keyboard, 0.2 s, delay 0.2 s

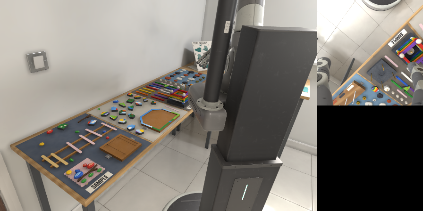R 389 339 1249, 0 100 0, -99 0 -11, 152, tips 0 -93 176, 30 125 157, 0 90 178, -30 124 157. Base. Camera 1414, 2 45 89, 100 -4 0

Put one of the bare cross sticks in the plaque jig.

B 23 1 5.9
